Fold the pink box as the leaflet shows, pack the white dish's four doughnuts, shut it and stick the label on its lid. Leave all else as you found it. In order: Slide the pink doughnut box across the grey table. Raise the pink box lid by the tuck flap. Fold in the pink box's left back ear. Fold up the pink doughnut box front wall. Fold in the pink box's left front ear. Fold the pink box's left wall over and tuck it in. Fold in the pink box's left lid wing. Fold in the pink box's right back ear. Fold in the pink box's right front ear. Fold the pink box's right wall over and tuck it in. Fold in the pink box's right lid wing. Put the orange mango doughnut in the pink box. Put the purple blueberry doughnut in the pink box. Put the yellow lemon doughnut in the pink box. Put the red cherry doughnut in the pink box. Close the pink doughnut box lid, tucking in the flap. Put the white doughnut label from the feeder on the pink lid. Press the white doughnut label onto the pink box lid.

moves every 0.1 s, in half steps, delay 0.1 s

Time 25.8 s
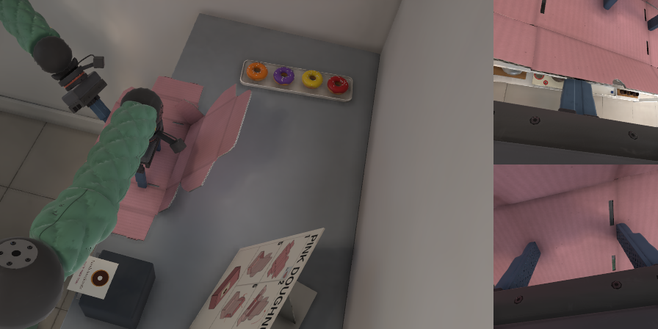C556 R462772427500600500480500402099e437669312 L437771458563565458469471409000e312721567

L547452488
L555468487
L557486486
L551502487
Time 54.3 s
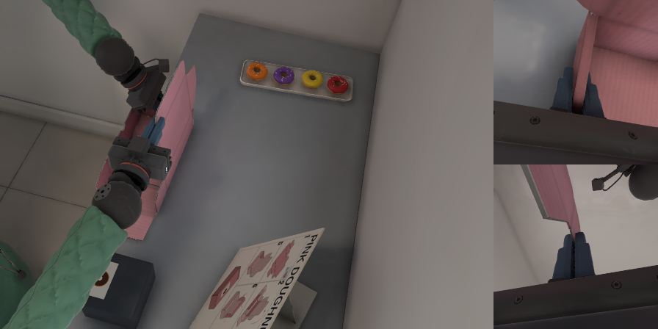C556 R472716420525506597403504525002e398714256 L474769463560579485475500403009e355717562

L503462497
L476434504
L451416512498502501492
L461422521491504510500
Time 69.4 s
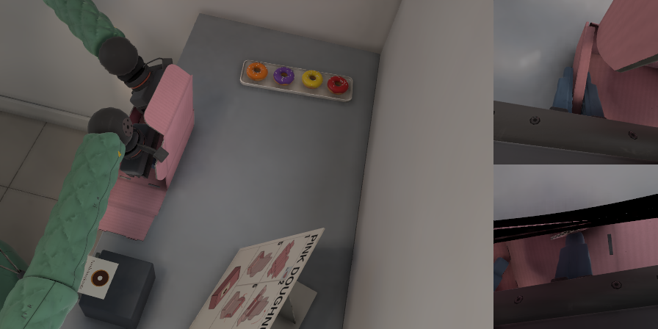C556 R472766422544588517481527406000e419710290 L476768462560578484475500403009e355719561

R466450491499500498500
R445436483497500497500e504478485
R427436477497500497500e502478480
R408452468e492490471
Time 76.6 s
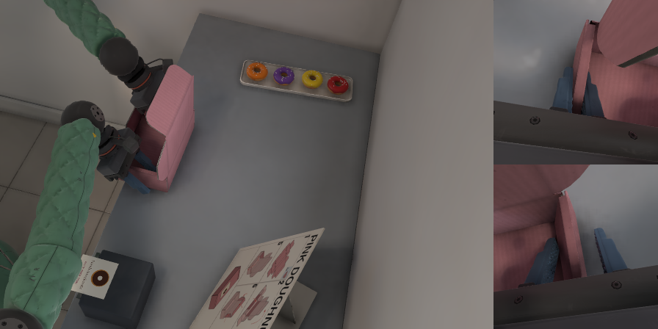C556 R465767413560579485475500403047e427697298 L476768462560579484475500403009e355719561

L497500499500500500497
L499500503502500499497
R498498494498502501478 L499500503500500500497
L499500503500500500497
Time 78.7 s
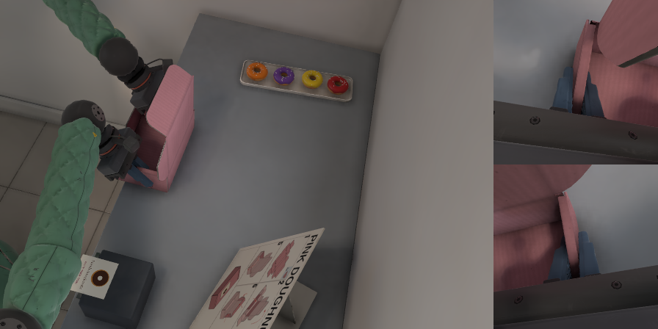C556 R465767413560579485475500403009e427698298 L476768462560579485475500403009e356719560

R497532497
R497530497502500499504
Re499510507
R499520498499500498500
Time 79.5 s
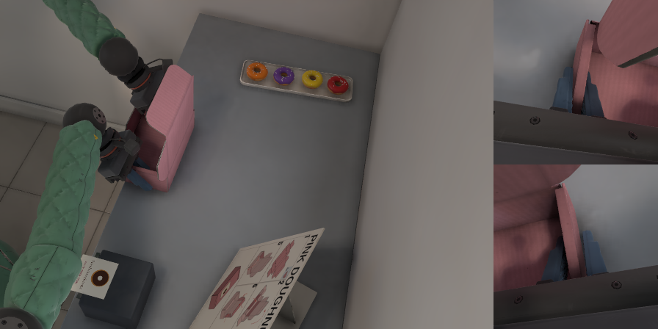C556 R465770413559580485475500403020e427699299 L476768462560579485475500403009e356720560

R497482497
R489464500
R468436507e509476507
R451420508502500499495e511470506
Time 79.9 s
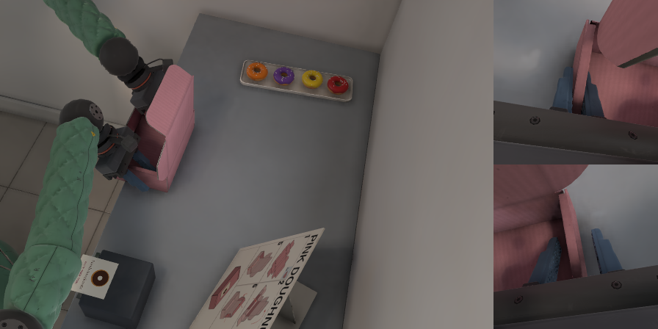C556 R462763414559579485475500403041e428696298 L476768462560579484475500403009e355719561

R454420498510498502500e502476480
R467440484519494509500e488490446
R487458469527492512495e474498420
R500476461531492515500
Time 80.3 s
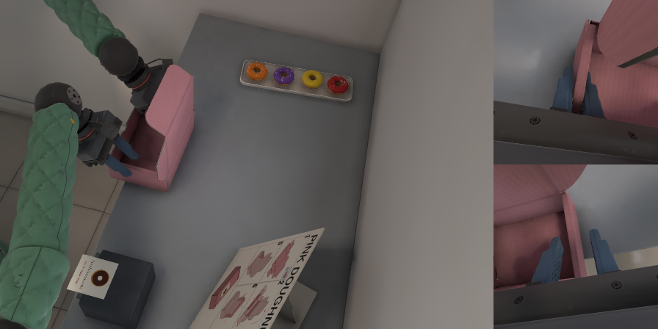C556 R455749412556583497478511403031e426692288 L476768462560579484475500403009e355719561

R508484457532490514495
R507486460534490514500
R507484460534490514495
R507482460533490516500e449504413
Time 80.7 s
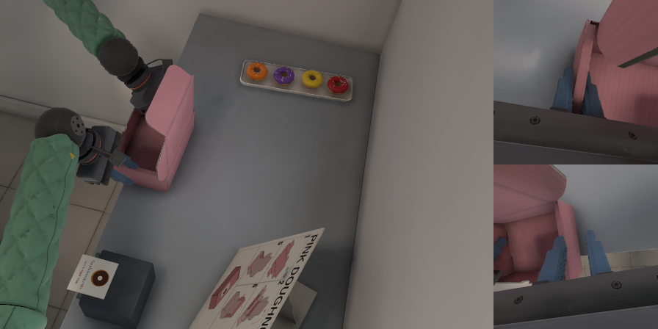C556 R457746403546586521483532407021e415695267 L476768462560579484475500403009e355719561

R513484464533490516495e451500423
R524484466533490516500 L498500501500500500497
R539490470531490517495 L498500501500500500497
R553494477531490517500 L497500499500500500497
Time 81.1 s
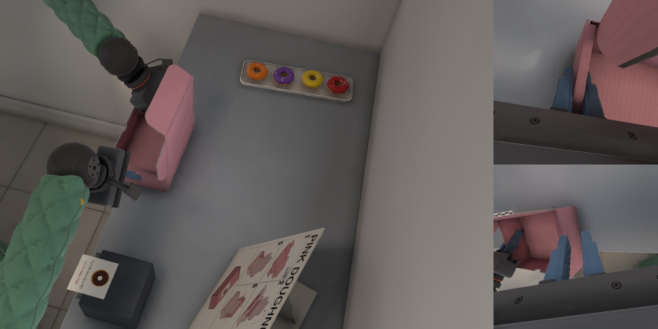C556 R461744397534584542484549414010e408694255 L476768462560579484475500403009e355719561

R558494484531490517497 L497500499500500500497
R554494490532490514500 L499500498500500500497
R540492511534494503497e489526500 L499500498500500500497
R518494531533500490500 L499500498500500500497
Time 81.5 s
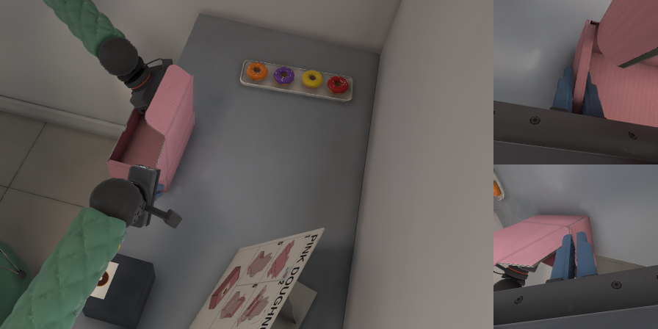C556 R473743394521575562483566427000e402696249 L476768462560579484475500403009e355719561

R493494538526504484500
R469496535516504482500 L497500499
R452496530507506482500
R441496530501508478500
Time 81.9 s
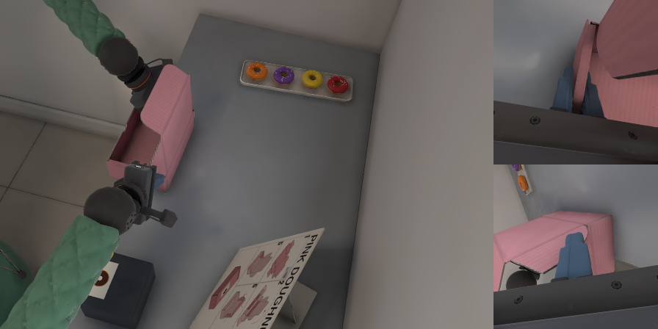C556 R471742402530562573490578438000e399704249 L476768462560579484474500403009e355719561

R445498535499510472500
R459500542497512468500
R479500546496512465500
R494498546493510464500e492568556
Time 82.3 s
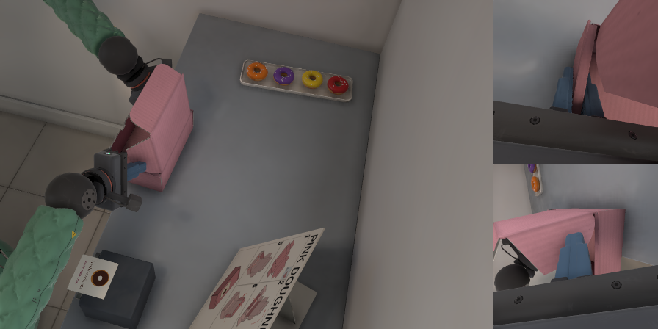C556 R462742409548554569501578438000e393718252 L476768462560578482472499404009e355718562

R509500546493508464500e499556557
R523500542493506464500e501552558
R537502536491506465500e503546558
R549504529490506467500e507538556
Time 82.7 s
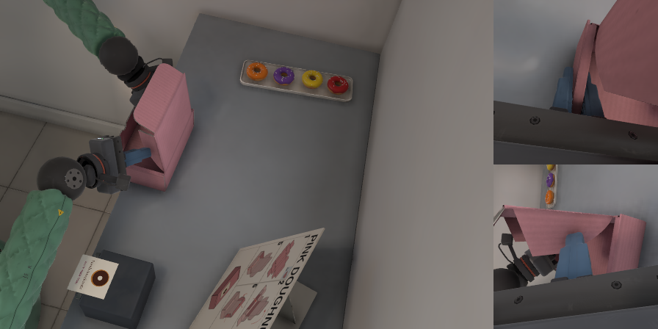C556 R467743419566541563519571432000e391734266 L476768462560579484475500403009e355719561

R557504517491506474500e512520543
R554506505492504482500e515506529
R534500498e512498517
R507498495e504498505
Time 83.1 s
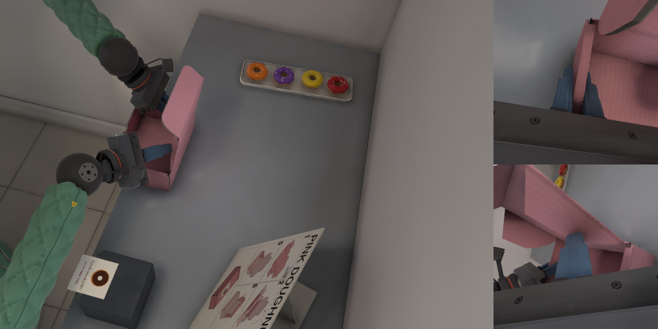C556 R477744422573535559527564428000e392736272 L476768462560579485476500403009e355720560

R476496489498502501500e494502496
R449496483495504504500e486506488
R423492474491508510500e488500483
R412488473488512518500e497492484
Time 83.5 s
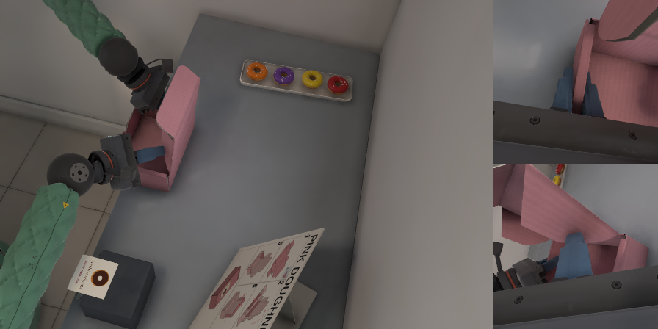C556 R470744419573538556524563426000e390737270 L476768462560579485475500403009e355719561

R422482475484512524500
R438480479481512528508
R453478488479512527500
R462476499477512527515
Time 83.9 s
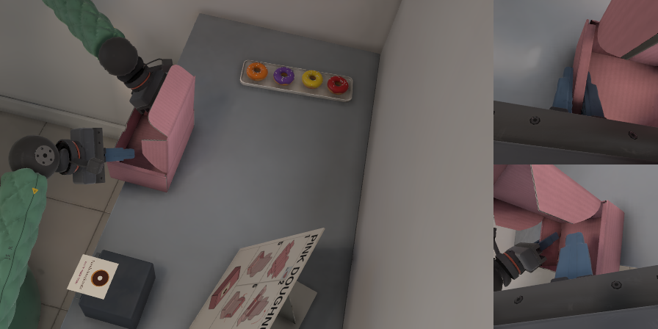C556 R455741414570556544507557418000e392734268 L476768462560579484475500403009e355719561

R471472508475512528500e564466557
R478472514475510528505e565464565
R482474514479508522500e554472559
R484480509486506517500
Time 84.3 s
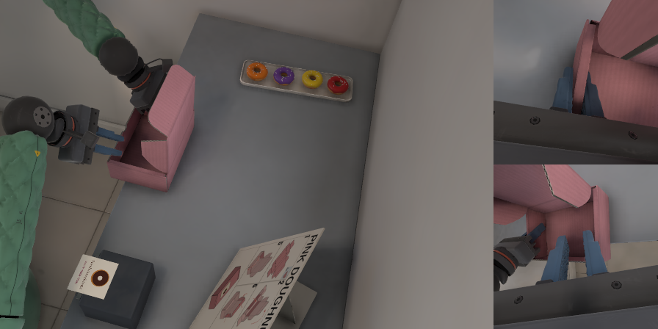C556 R450736416560575528491541409020e403728279 L476768462560579484475500403009e355719561

R491486504493504509500
R496494500497502503500
hold
hold
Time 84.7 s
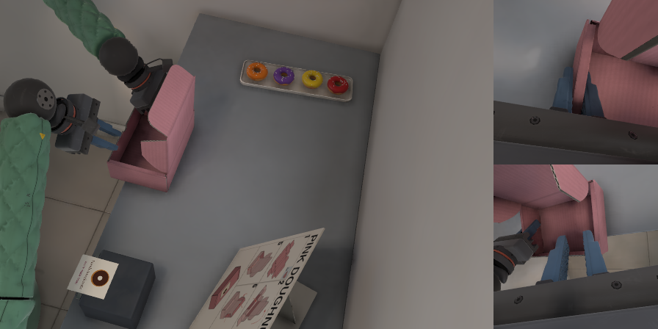C556 R448734417556580523486536408020e408726285 L476768462560579484475500403009e355719561

hold
hold
hold
R500498500
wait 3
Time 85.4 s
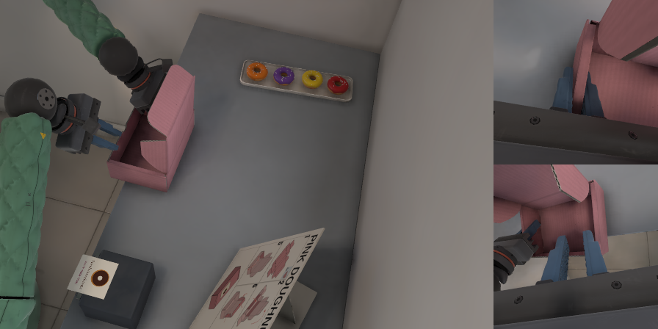C556 R449734418556580523486536408020e408726285 L476768462560579484475500403009e355719561

L517498495
L536498489
L548498486
R498498496 L548498486
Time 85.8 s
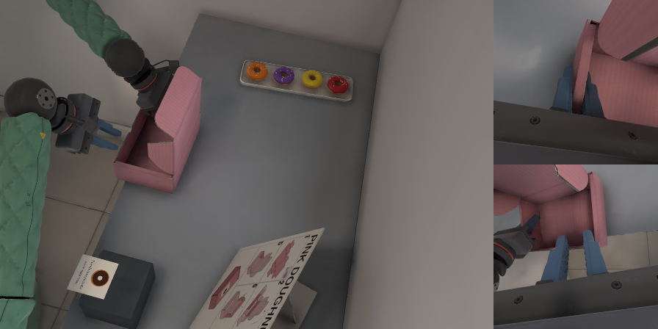C556 R449734417556580523486536408020e408726285 L483768460560579484475500403009e360722557

R495494493501500502500 L546496486
R493488490501498506500 L540496487500500500510
R494482485502498510500 L523494492500500500506
R495478483502498514500 L506492498500500500527
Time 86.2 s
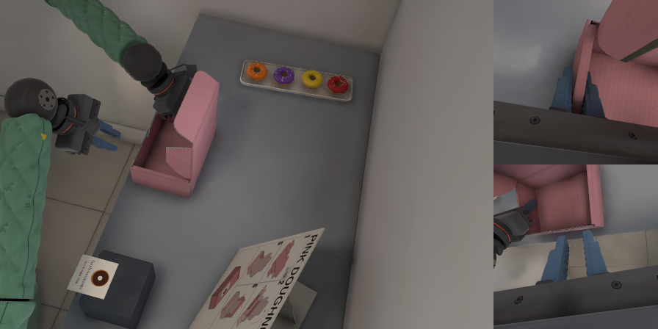C556 R448732416553582523485536408020e408725284 L491768459559579484474500403019e365725552

R493476479503498516500 L491482500
R492474475503498516497 L482470503502500499526
R493472473503496516500 L466446506e494472522
R493472475503496518500 L449424513500498500504e486456534
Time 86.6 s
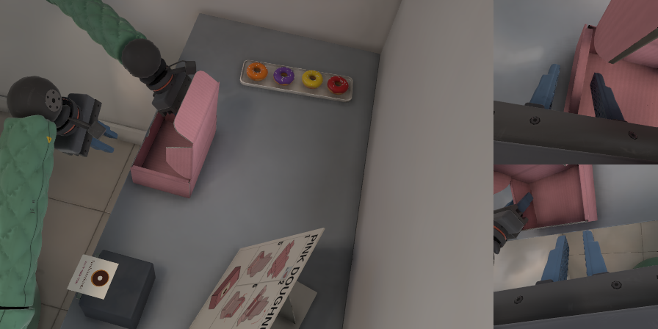C556 R447728412543587525483535408017e407724281 L489764459559579484474500403041e365723554

R492472475503496518500 L444412522500496500500
R492472475503498518500 L446416532501490502503
R493472473503498518500 L462426549500480504500
R493474473502496519500e503486486 L480442565498470505504
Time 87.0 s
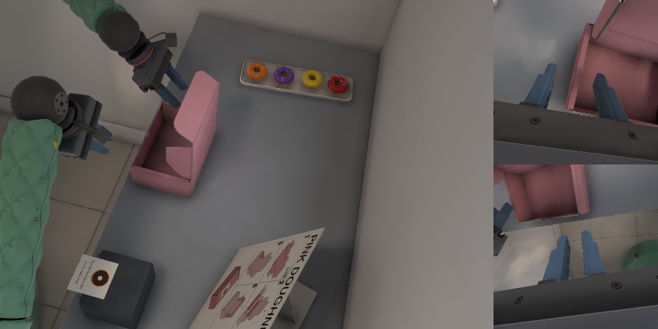C556 R446723407531591529480535409017e407722278 L478747465560579488480500402048e360713562

R493474475502496519500e505484487 L507464567498466505500
R493472475503498518497 L531482563500464504503
R493474475503498518500 L556504554501464506500
R493474475503496518500 L576518550501464506504
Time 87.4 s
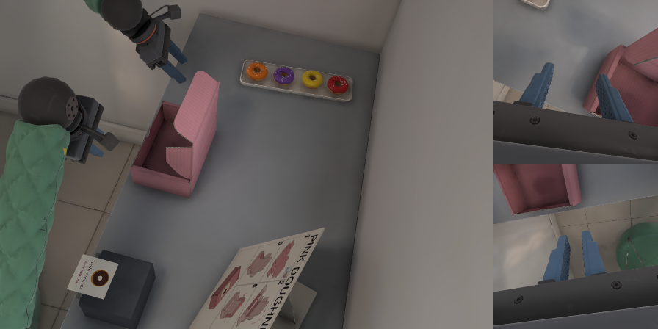C556 R445717401516594531477534409014e407719274 L483742480557582503508498400055e360709564

R492476477503496516500 L583524547500466504500
R493478479501498513500 L583526547500466504503e558538449
R493480483500498511500 L584526549500464504500e565534444
R495484489501500508500 L585524546500464504503e567534438
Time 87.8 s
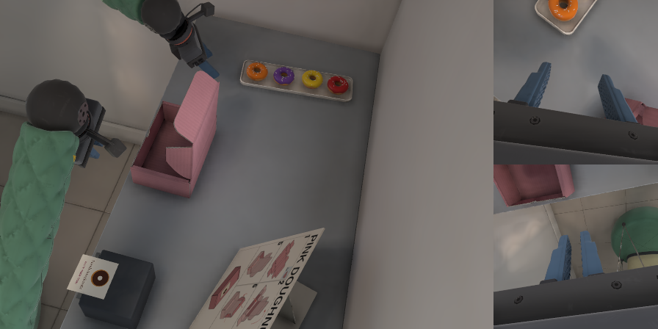C556 R444713397506594532476533409014e407718272 L500747490552584515531498405062e368715557

L584526544500466504500e570530435
R497496497 L580526544500466504500
L566520537500472504500
L549512527501478502500
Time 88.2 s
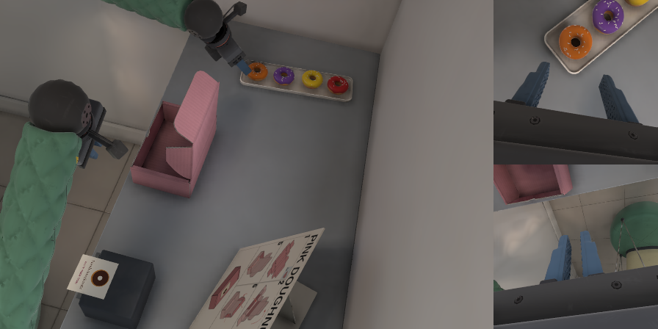C556 R444712396503594533475533409014e407717272 L517753500543586526554499416065e381721546

L525504513
L506500504502496499503
hold
hold
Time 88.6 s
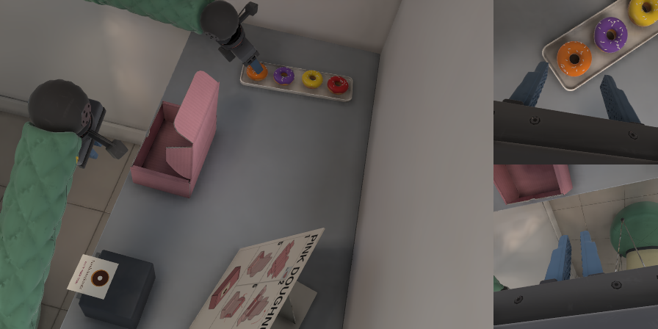C556 R444712396504594533475533409014e407717272 L522755503540587530560500420068e386722541

hold
hold
hold
L499494498
L499492498
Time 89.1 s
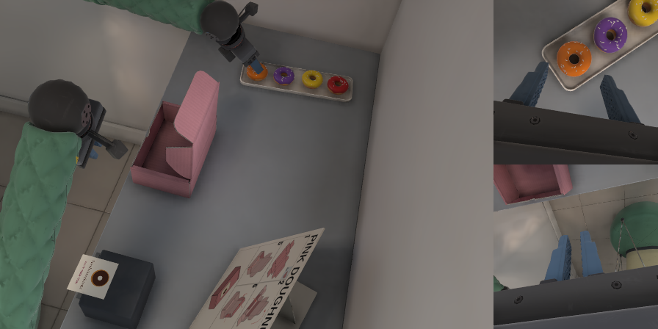C556 R444712396503594533475533409014e407717272 L522755503540586530560500420068e387722541

hold
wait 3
R497498497
Re496498502 L497496499e509496490
R497498499e494494501 Le508492488
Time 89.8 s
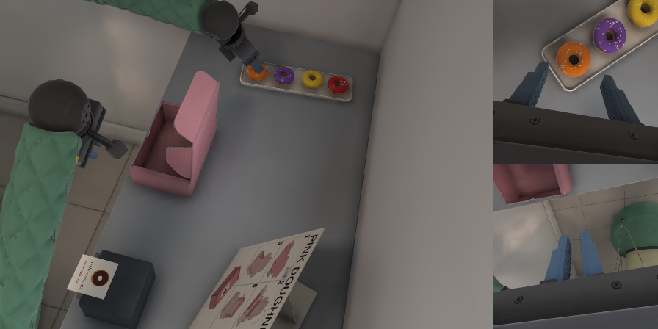C556 R444712396503594533475533409014e407717272 L522755503540586530560500420068e387722541

R497498499e492490501 L497496499e507488486
Re491492500 Le506490484
Re491488500 L497498499e506488484
R499498498e489486500 Le506484484
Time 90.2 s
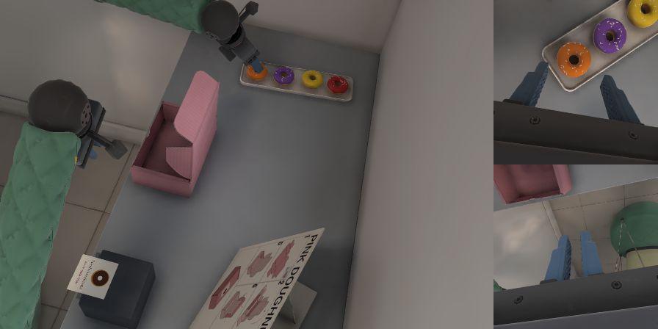C556 R444712396503594533475533409014e405715271 L522754503540586530560500420068e386719540

Re487484499 Le506480484
Re487482499 Le505480482
Re486478497 Le505478481
Re484476498 Le505476481
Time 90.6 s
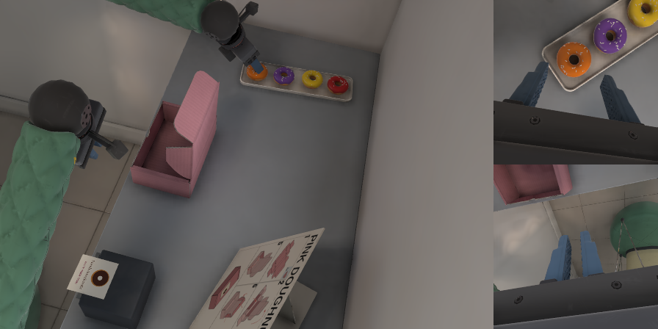C556 R444712396503594533475533409014e403712270 L522755503540586530560500420068e385714539

Re484476498 Le507474480
Re485476500 L497498499e507474480
Re485476500 Le507474480
Re485476500 Le507474480
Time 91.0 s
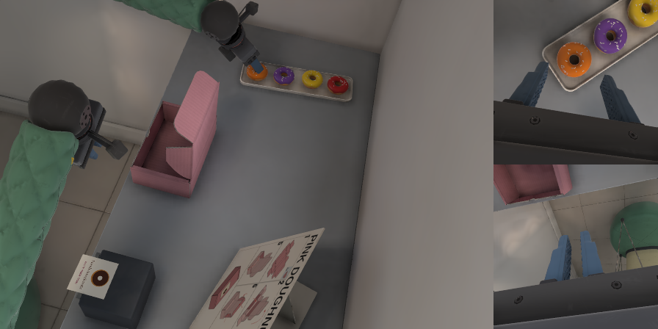C556 R444712396503594533475533409014e399706269 L522755503540586530560500420068e384708538

Re486476502 Le508474477
Re487474501 Le508474477
Re487472501 Le508474477
Re487474501 L497496499e508474477
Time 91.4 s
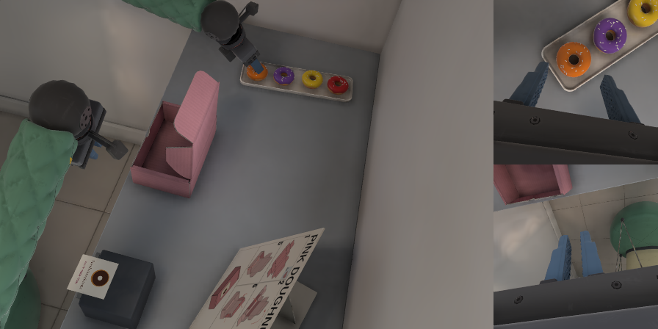C556 R444712396503594533475533409014e395701268 L523755503540586530560500420068e383702536

Re488476503 Le509474476
Re488474503 Le509474476
Re488474503 Le509474476
Re491476504 Le509478476
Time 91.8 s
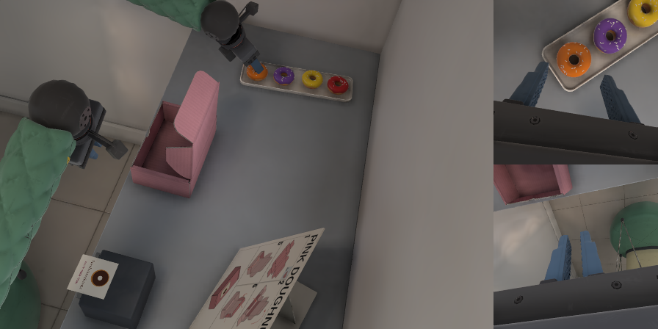C556 R444712396503594533475533409014e392695267 L523755503540587530560500420068e383695534

Re493480505 L497494499e510482478
Re496484506 Le511486480
R497496499e498486505 Le512488482
Re500488504
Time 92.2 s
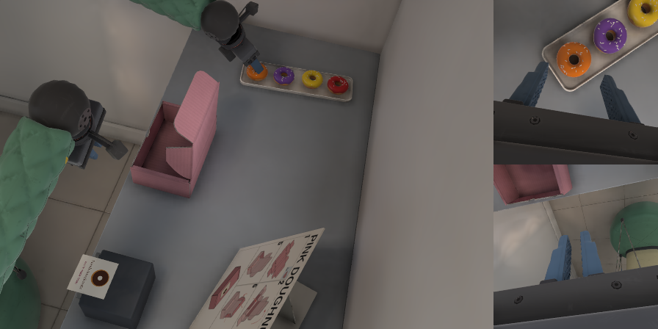C556 R444712396503594533475533409014e390691267 L522755503540586530560500420068e382691532

hold
hold
hold
hold
